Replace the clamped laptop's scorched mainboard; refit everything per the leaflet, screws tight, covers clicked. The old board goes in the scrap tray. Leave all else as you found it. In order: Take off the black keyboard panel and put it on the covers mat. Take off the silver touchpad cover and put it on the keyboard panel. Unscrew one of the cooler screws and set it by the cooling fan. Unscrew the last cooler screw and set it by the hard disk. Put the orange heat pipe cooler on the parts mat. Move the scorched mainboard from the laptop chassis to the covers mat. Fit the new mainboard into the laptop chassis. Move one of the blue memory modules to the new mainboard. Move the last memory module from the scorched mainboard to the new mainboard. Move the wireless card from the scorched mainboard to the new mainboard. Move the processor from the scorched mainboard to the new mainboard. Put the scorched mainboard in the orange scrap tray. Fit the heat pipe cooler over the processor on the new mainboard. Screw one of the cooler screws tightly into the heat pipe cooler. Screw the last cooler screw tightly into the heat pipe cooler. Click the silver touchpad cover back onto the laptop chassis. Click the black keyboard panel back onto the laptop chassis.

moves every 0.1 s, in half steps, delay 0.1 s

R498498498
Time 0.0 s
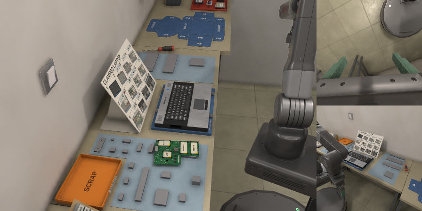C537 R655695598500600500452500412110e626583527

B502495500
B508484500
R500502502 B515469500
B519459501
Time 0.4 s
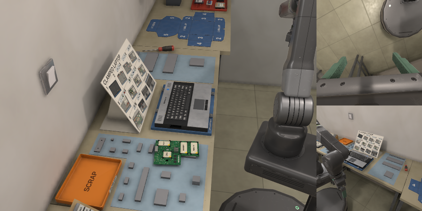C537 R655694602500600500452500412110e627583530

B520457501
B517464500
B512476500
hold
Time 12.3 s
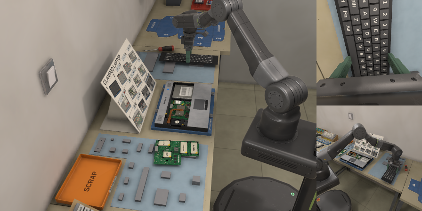C537 R539728667500600500483500402087e571627591

hold
R498496496
hold
hold
hold
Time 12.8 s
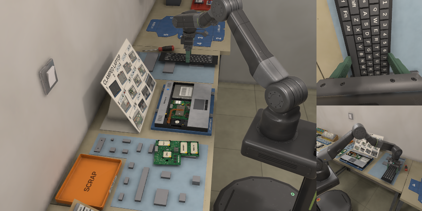C537 R539728667500600500483500402087e571627591

R502502498
R502508498
R502512498
R502510496
hold
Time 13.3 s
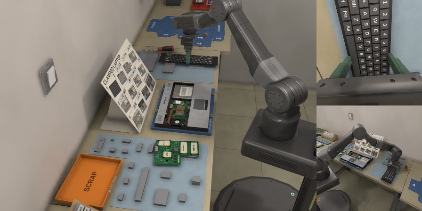C537 R539730667500600500483500402087e571628591

hold
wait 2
R502498496500500500510
hold
hold
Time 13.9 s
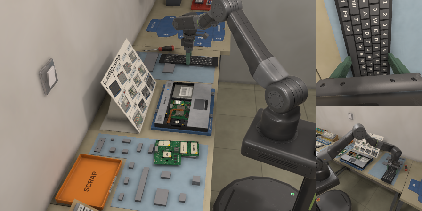C537 R539730667500600500483500402087e571627591

hold
R500496498
hold
hold
hold
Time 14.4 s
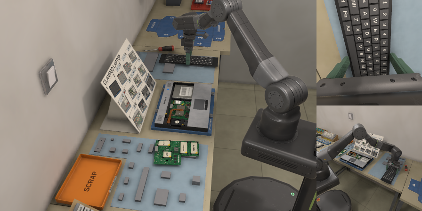C537 R539730667500600500483500402097e571627591

R500484496
R502468492500502500500
R502452470500510500500
R504448446500520500497
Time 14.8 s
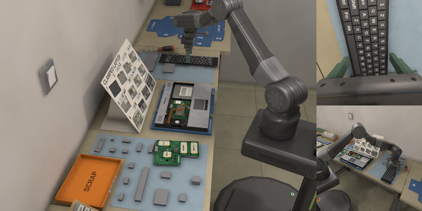C537 R540725664500600500479500402097e572623588

R504460418500532500500
R506480400500540500500
R506492394500542500500
R506496392500542500500
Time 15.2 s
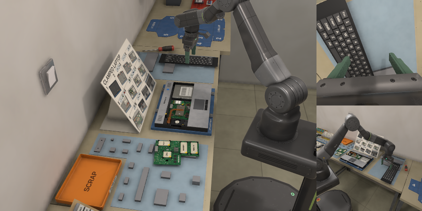C537 R540719648500600500457500410094e574612579

R506498392498542500500
R506498392498542500500
R506498392500542500500
R506498392500544500500
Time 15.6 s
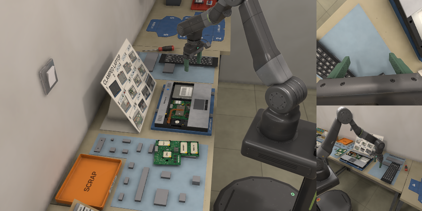C537 R542719625500600500431500427094e576601565

R506498392498544500500
R506498394498542500500
R506498394500542500500
R506500392500542500500
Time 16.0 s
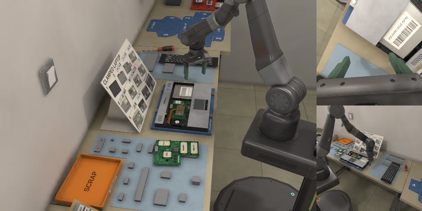C537 R543719602500600500412500453094e579593552

R506500392498544500500
R506498394498544500500
R506498394500542500500
R506498394500542500500
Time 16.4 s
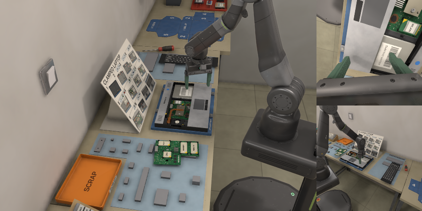C537 R544719579500600501401500484094e582587539

R506500402498540500500
R506502414498536500500
R504504436498526500500
R502506458498516502500
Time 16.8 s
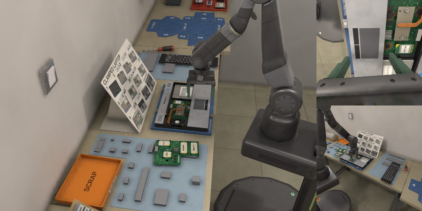C537 R545720558500600501401500512094e585584528

R502504480500508502500
hold
hold
hold
hold
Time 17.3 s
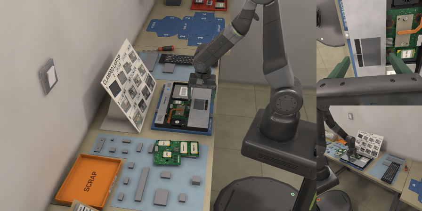C537 R545720555500600501401500517094e586583526

hold
R500502502
hold
R500500502
hold
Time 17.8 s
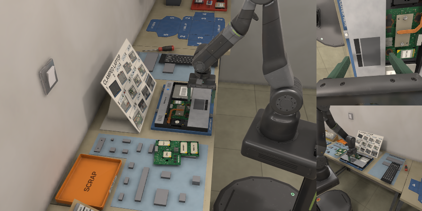C537 R545721555500600500401500517094e585584526

hold
R502508500
R502516500
R502518500
R502516500
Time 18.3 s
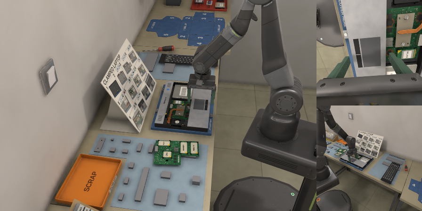C537 R545722555500600500401500517094e584584526

hold
hold
R500500498498500500460
R500500498498500500460
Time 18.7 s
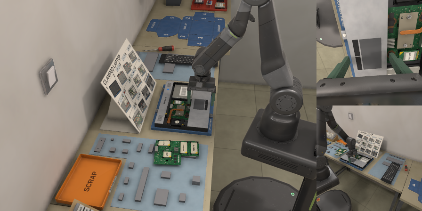C537 R545725555500600500401500517094e582585527

R502500500500500500460
hold
R500498500500500500490
R500498500500500500490
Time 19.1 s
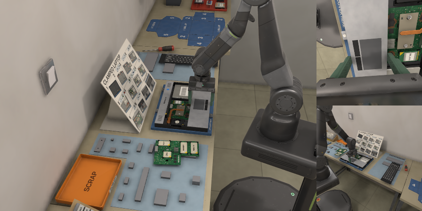C537 R545725555500600500401500517085e581585527

R500498500500500500490
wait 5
R500484500
R500470504
R500462524500490500500
R500472550500480500500
R498488578500470500500
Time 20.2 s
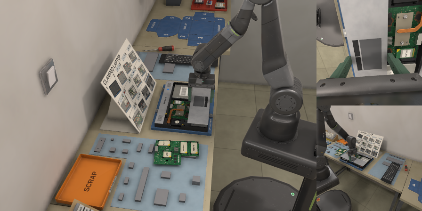C537 R545720557500600500401500514085e585584527

R496496598502462500500
R496500608502456500500
R496498610502454500500
R496498610502456500500
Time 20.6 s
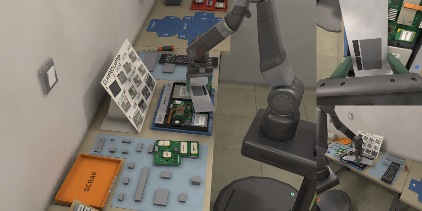C537 R544719577500600500401500487085e583586537

R496498610500456500500
R496500610500456500500
R496500610502456500500
R496498608502456500500
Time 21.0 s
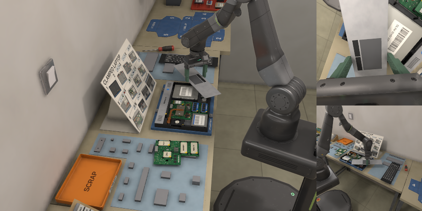C537 R543719601500600499411499455085e579592550

R496498608502456500500
R496498608502454500500
R494498608502454500500
R494498608502456500500
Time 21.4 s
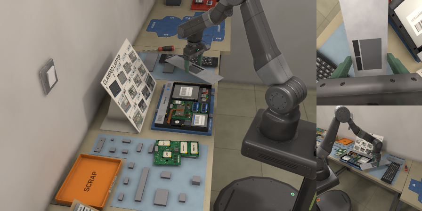C537 R542719625500600499431500428085e576600564

R496498608500456500500
R496498608500456500500
R496500606502456502500
R496512596502460502500
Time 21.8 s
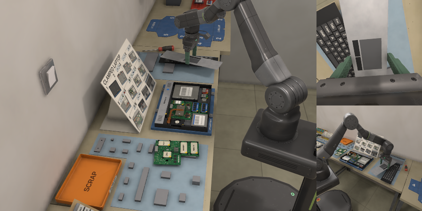C537 R540719649501600499459499409085e574611578

R496524580502468500500
R496534548502480500500
R498532520
R500518502502498500500
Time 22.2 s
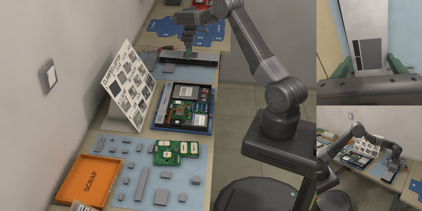C537 R539725667500600500482500402085e571626590

hold
hold
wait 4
R502496496
hold
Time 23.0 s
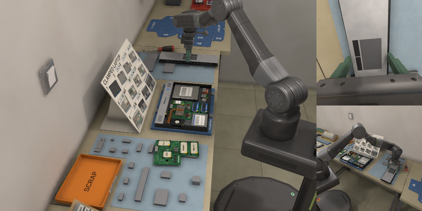C537 R539727667500600500483500402085e571626590

hold
hold
R500502496
R500508496
R502510496
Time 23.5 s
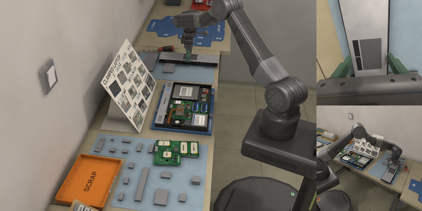C537 R539727667500600500483500402085e571626590

R502510498
hold
R500500498
hold
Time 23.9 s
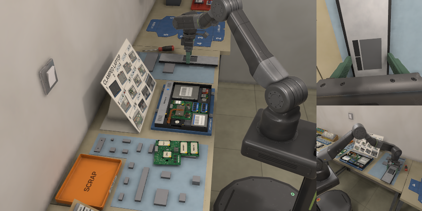C537 R540729667500600500483500402085e571627591

hold
hold
R502498496500500500510
R502498496500500500509
hold
R500498498
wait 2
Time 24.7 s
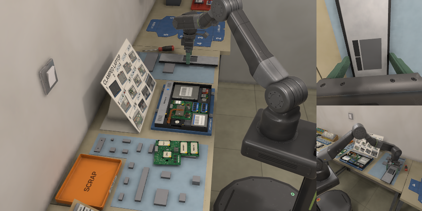C537 R540729666500600500483500402094e571627591

hold
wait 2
R500482496
R500466492500504500500
R498458476500516500500
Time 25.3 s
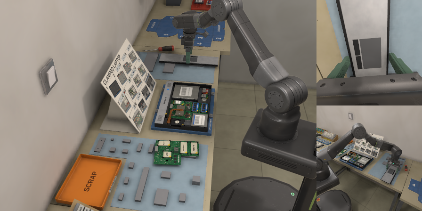C537 R539726666500600500482500402094e571625590

R494462456500530500460
R490472434500548500460
R490482416500562500460
R488490404500570500460
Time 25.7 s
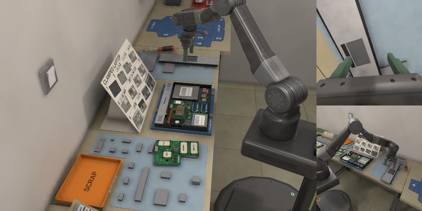C537 R538720653500600500450500413064e572615581

R486496398500576500460
R484498394500578500463
R484498394500578500500
R486498394500578500500
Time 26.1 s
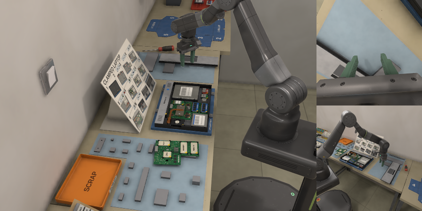C537 R535720634500600500415500448046e572607571

R486498394500578500500
R486498396500580500500
R486498396500580502500
R484500396498578502500
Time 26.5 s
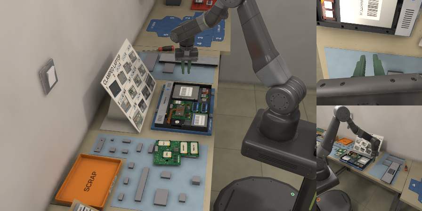C537 R532720611500600501400500504017e572599558

R486498394498578500500
R486498394500580500500
R486498396500580500500
R486498396498578500500
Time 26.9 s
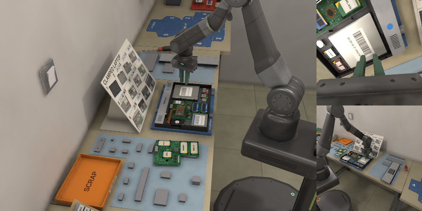C537 R528720588500600501419500559017e572593545

R486500396498578500500
R486500398500578500500
R486500404500574502500
R490504418500562502500
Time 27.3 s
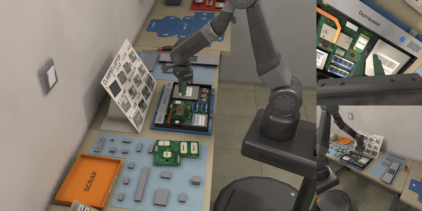C537 R525720564500600501471500596017e573590531

R494508434500550500500
R494514456498534500500
R496516474498522500500
R500512488
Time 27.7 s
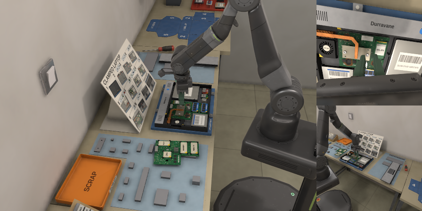C537 R523722554500600500496500600017e572590526

hold
hold
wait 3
R502500502
hold
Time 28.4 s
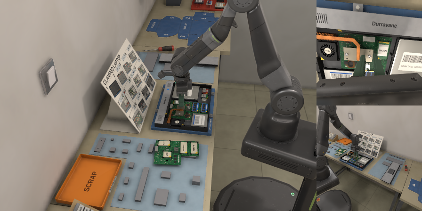C537 R523723553500600500499500600017e571590526

hold
hold
R502502500
R502508500500502500500
R502510500
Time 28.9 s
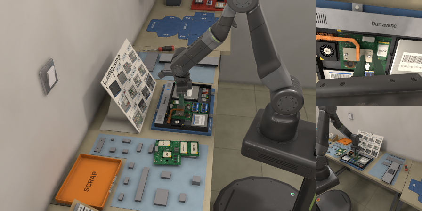C537 R523724553500600500499500600017e570590526

R502508500
R502504500
hold
hold
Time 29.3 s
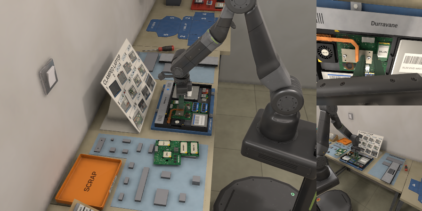C537 R523726553501600500500500600017e569591527

R502500498500500502483
hold
hold
hold
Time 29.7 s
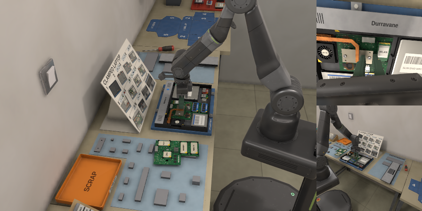C537 R523726553500600500500500600014e569591527

hold
hold
R502498500500476500500
R502498500500430500500
R502498500500398500500
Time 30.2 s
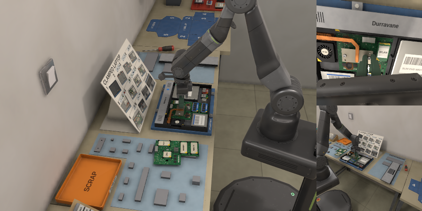C537 R523726553500600500493500600007e569591527

R502498500500390500500
R502498500500390500500
R500498498500388500500
R502498498500386500500
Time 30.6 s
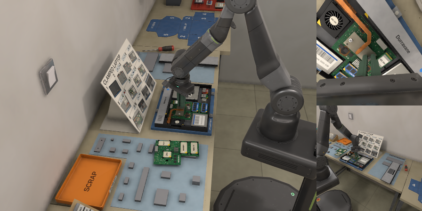C537 R523726553500600500425500566007e569591527

R502498498500386498500
R502498498500388498500
R502498498500388498500
R502498498500388498500
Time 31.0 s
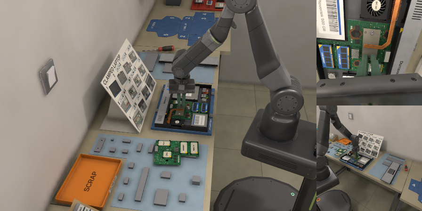C537 R523726553499600500401499488007e569591527

R502498498500388498500
R502498498500386498500
R502498498500386498500
R502498498500386498500
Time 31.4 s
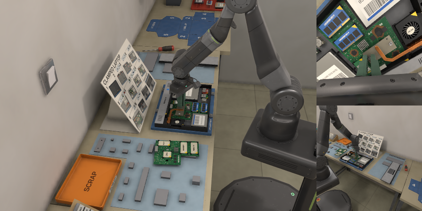C537 R523726553499600500442500419007e569591527

R504498498500388498500
R504498500500390500500
R504498500500390500500
R502498500500388500500
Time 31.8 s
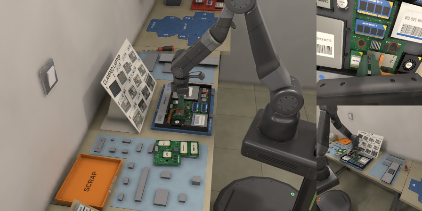C537 R523726553500600500522500402007e569591527

R502498500500388500500
R502498500500388500500
R502498500500388500500
R502498500500386498500
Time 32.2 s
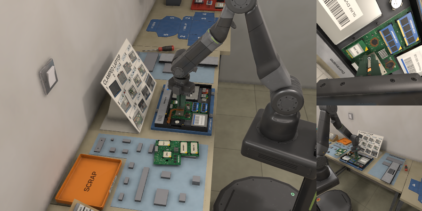C537 R523726553500600500587500450007e569591527

R502498500500386498500
R502498500500388500500
R502498500500388500500
R502498500500388500500
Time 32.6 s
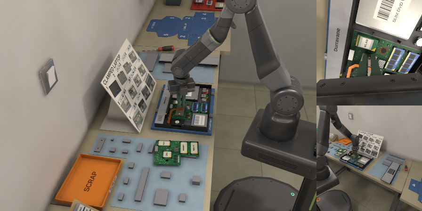C537 R523726553500600500595500532007e569591527

R502498500500388500500
R502498500500412500500
R502498500500458500500
R502498500500490500500
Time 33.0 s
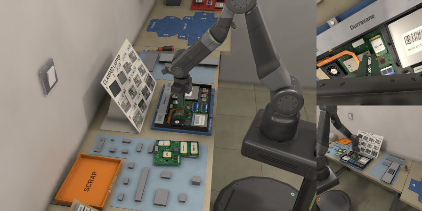C537 R523726553500600500546500589007e569591527

hold
hold
R502498500500500500510
hold
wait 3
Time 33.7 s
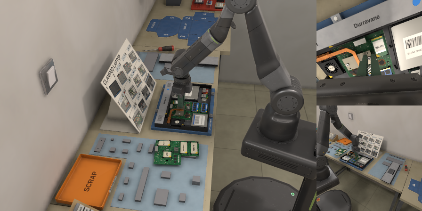C537 R523726553500600500542500591013e569591527

hold
R502498500500524500500
R502498500500570500500
R502498500500600500500
